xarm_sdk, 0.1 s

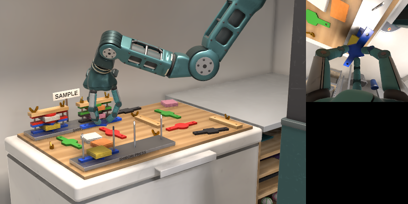R 409 346 150, 0 -1 -100, -99 13 0, 34, tips 0 -32 151, 19 11 152, -18 11 152. Base. Camera -768 1239 618, 70 -66 -27, -69 -73 -1
arm.set_servo_cartesian([408.7, 346.4, 150.0, 180.0, -0.4, -97.3])
arm.set_gripper_position(193)
arm.move_thumb(0.0, -32.2, 151.4)
arm.move_index(18.8, 10.9, 151.9)
arm.move_middle(-18.4, 10.6, 151.9)
base.move(0.0, 0.0, 0.0)

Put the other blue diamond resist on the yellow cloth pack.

arm.set_servo_cartesian([406.4, 358.5, 148.9, 180.2, 0.0, -95.3])
arm.set_gripper_position(107)
arm.move_thumb(0.0, -15.3, 144.6)
arm.move_index(-4.2, -2.1, 137.9)
arm.move_middle(3.6, -2.4, 138.0)
